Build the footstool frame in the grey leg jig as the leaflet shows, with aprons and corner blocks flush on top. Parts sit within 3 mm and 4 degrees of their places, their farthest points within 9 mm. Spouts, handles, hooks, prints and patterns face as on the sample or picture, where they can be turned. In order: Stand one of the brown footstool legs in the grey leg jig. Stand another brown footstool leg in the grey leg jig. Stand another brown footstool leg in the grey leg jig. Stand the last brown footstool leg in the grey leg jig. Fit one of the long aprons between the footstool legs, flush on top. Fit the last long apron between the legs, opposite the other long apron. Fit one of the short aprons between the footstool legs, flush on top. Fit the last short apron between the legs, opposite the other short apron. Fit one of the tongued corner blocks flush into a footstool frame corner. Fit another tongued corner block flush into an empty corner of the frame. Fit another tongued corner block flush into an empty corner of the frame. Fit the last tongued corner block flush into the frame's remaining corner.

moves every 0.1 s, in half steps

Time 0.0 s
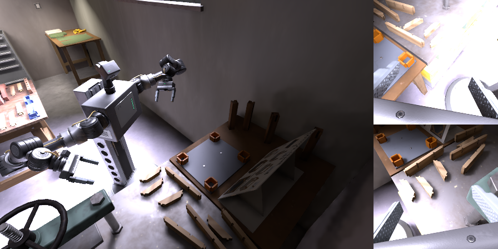C540 R390675378580559513523490403110e285669389 L456666511484566426408517535110e478650617

hold
R500496500 L500496500
R500488500e500488500 L500488500e500488500
R500476500e500476500 L500476500e500476500
R500464500e500462500 L500464500e500464500
R500452500e500456498 L500454500e500456500
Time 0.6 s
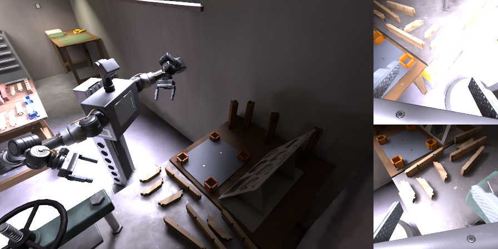C540 R390671378580559513523490403110e285665389 L456662511484566426408517535110e478646617

R500448500e502452498 L500448500e500452498
R500450502e502452498 L500448500e500452498
R500454502e500454500 L500452500e500454500
R500454500e500456500 L500454500e500454500
R500454500e500454500 L500454502e500454500
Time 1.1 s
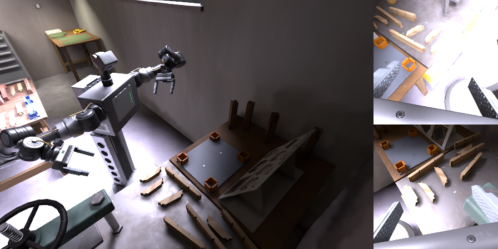C540 R390659378580559513523490403110e285654389 L456649511484566426408517535110e478634616

R500452500e500454500 L500454502e500454500
R500452500e500452500 L500454500e500452500
R500452500e500452500 L500452500e500452500
R500454500e500452500 L500452500e500452500
R500454500e500454502 L498454500e500454500
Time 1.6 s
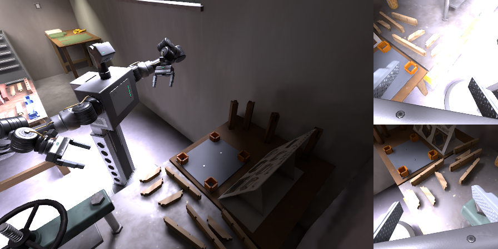C540 R390647378580559513523490403110e285642389 L456638511484566426408517535110e478622616

R500454500e500456500 L500456500e500454500
R500454502e500454500 L500454500e500454500
R500454502e500454500 L500454500e500454500
R500456500e500454502 L500454500e500454500
R500454500e500454500 L500454500e500454500
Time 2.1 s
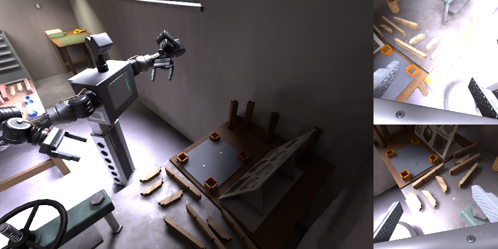C540 R390636378580559513523490403110e285631389 L456627511484566426408517535110e478611616

R500458500e500456502 L500458500e500456502
R500466500e498462504 L500468500e502464502
R500480500e498476504 L500480502e500476502
hold
hold
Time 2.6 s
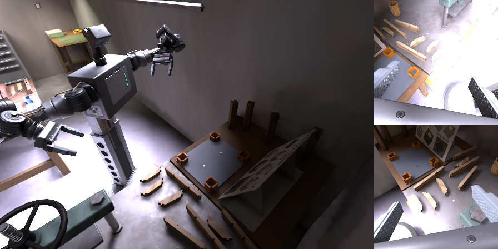C540 R390629378580559513523490403110e285623389 L456620511484566426408517535110e478604617

hold
hold
hold
L502514492496502504500
L507534484490504507500
R500498500 L513564483487504511500
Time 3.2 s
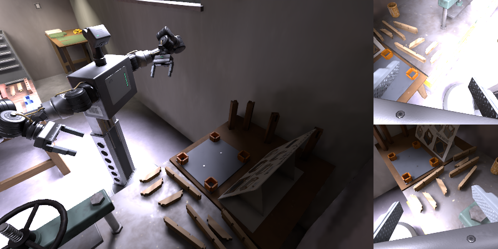C540 R389629378580559513523490403110e285623389 L456623510482563425408516535110e479608617

L517586487487502511500
L514604495487502513500
L506612500485500513500
L498614504483500517500
L490614507483498519500
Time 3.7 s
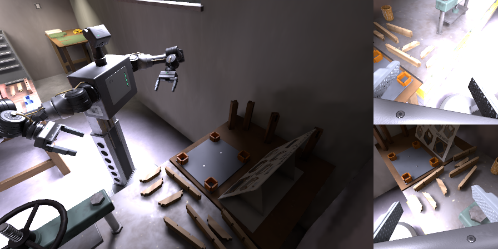C540 R390629378580559513523490403110e285623389 L458647508474551418407509535110e476633623

L485614515485492521500e443598555
L483612521487486521500e433584560
L478612527491482522500e429572558
L478614529495478520500
L478614529499474518500
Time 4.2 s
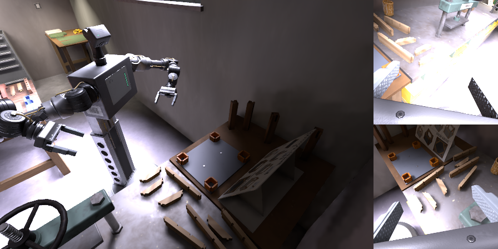C540 R390629378580559513523490403110e285623389 L454675513476539411403495524110e460654637

L478614527501472516500
L476614529505470514500
L472614531509470513500
L468610532511470511500
L462610532513472511500
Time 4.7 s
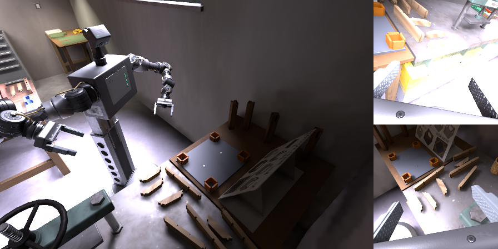C540 R390629378580559513523490403110e285623389 L448702520494541409401484499110e443665645

L456610536516472509500
L452606537518474509500e439530515
L446604541520474507500e439528515
L444600543522476507500
L444602543522476505500
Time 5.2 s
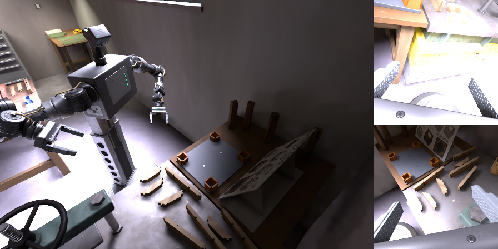C540 R390629378580559513523490403110e285623389 L436728529510554417406479475110e428673649

L448604541520478505500
L448604541520478507500
L443600545520480507500
L441582549520484507500
L441564549520488507500
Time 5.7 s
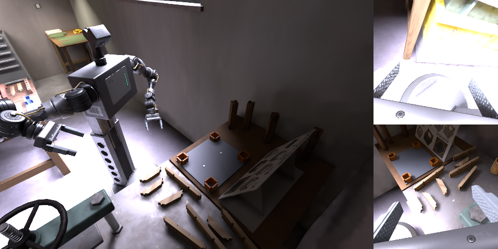C540 R390629378580559513523490403110e285623389 L422752540520568429413479456110e412681649

L452542541516494507500
L462524530512498505500
L481512517
L492504508
hold
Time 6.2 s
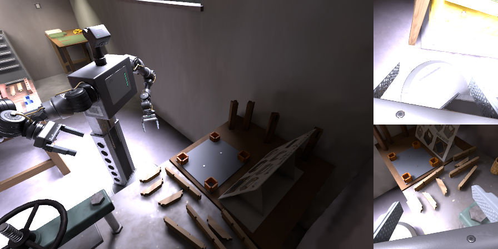C540 R390629378580559513523490403110e285623389 L415759547519574436414481452110e407681650

hold
hold
B500500502
B500500510
B500500521
R502500502 B500500532
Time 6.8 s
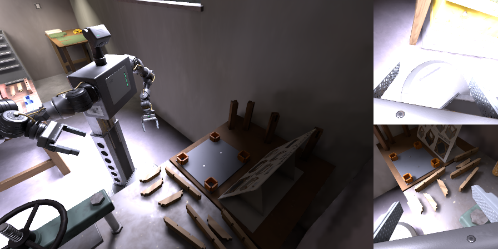C540 R393629379579559515525490404110e288623387 L414758548521574436416481450110e403681651

R504500502 L500500500500498500500 B500500542
B500500551
B500500559
R502500500 L500500502 B500500566
B500500572
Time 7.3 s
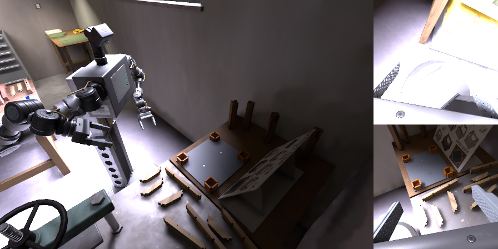C540 R420629389575559530544490411110e316623376 L407758559533574442428481434110e376681657

B500500576
B500500580
B500500580
B500500581
B500500580
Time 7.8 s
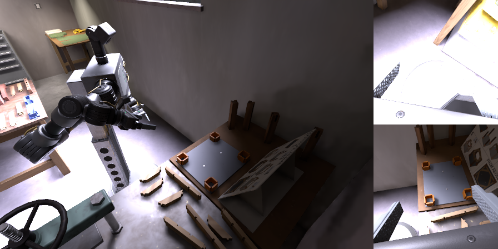C540 R456629412563559550568490427110e359623370 L393758571549574454450481416110e335681656

B500500576
B500500572
B500500567
B500500559
B500500549
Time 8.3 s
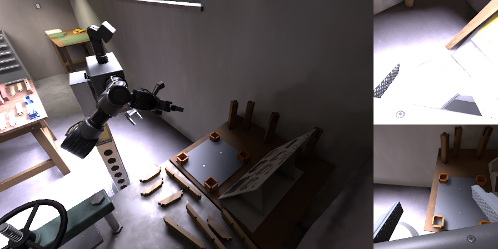C540 R480629441548559565584490447110e397623375 L379758578559574468473481406110e301681646

B500500541
R498500498 B500500531
B500500521
L502500498
R498500498 B503500501
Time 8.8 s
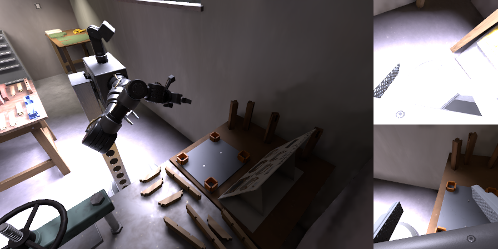C540 R487629453541559569589490455110e411623379 L373758580562574474483481403110e288681639

B510500497
B519500495
B527500492
B535500490
B542499488
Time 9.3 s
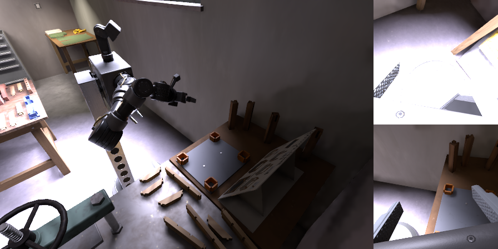C540 R494629456543559568588490454110e417623384 L383758585561574473481481404110e300681646

R502500500 B550499487
B555499486
B561499486
B565499484
L502500502 B568499483
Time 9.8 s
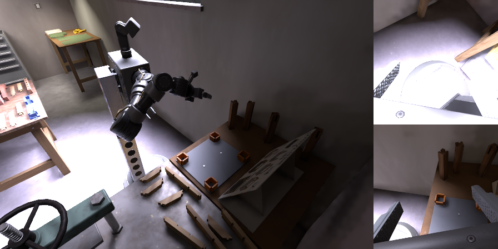C540 R516629465546559566585490449110e435623397 L412758600560574470476481405110e332681665

B570499482
B571499482
B573499482
B572499481
B568499482
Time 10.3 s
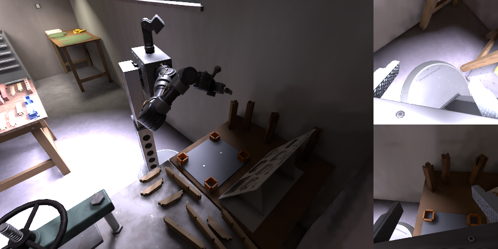C540 R545629474551559563582490443110e460623412 L451758616558574466469481407110e375681687

B566499483
B562499484
B557499485
B552499487
B546499489
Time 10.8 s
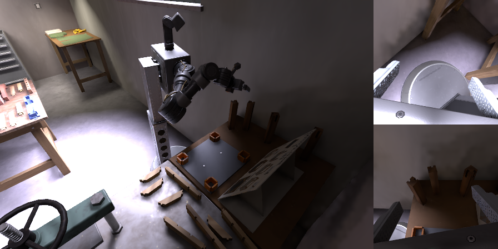C540 R569629480554559560578490438110e480623424 L484758628555574462464481409110e412681703

B538499491
B530499493
B523500495
B514500498
hold
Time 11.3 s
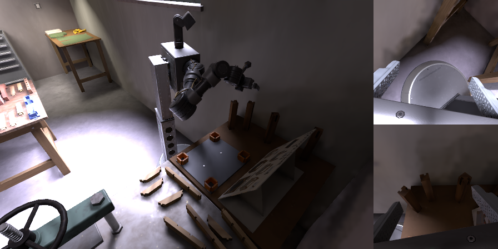C540 R582629483556559558577490437110e491623429 L499758633554574461462480410110e430681709

hold
hold
hold
hold
hold
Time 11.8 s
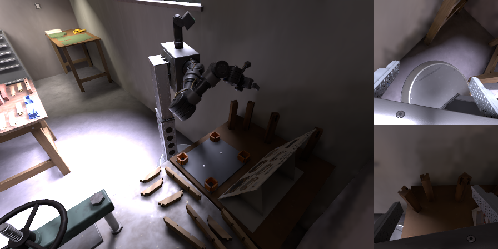C540 R581629483556559558577490436110e491623429 L499758633554574461462481410110e430681710

hold
hold
hold
hold
hold
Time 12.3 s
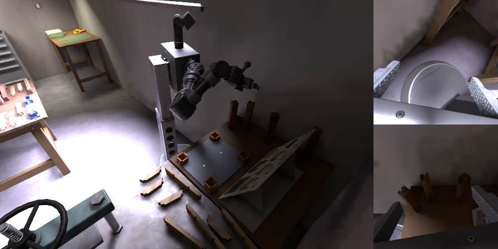C540 R581629483556559558577490436110e491623429 L499758632554574461462481410110e430681710

R518510499500502500470
R536520494500506500500
R557532489500516502500
R569540486500526502500
R577546486500532502500
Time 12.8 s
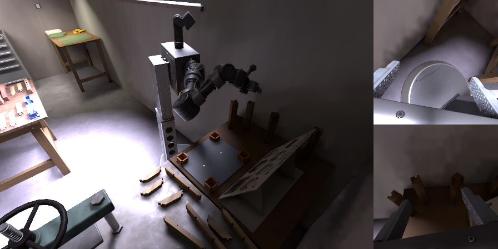C540 R590634481560560553571491430080e496623428 L499758632554574461462481410110e430681710

R581548484500536502500
R581548484502540502500
R583548483502540502500
R583548483500540502500e566496498
R583548481500540502500e574498500
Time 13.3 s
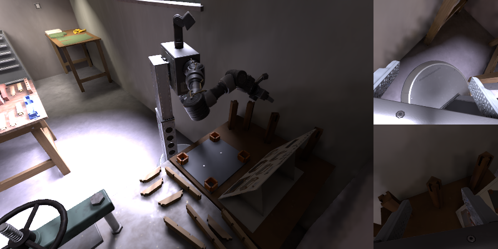C540 R610646477572561533546493411080e509622427 L499758633554574461462481410110e430681710

R581548480502542502500
R581548480502540502500
R581548482502540502500
R579546482502540502500
R579548482502540500500
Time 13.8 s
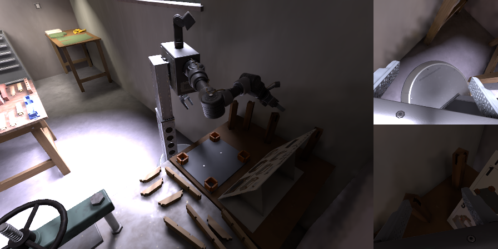C540 R630658473578562509515495401080e528621428 L499758633554574461462481410110e430681710

R579548480502540500500
R579548480502540500500
R579546482502540502500
R579548482502540502500
R579548482502542500500
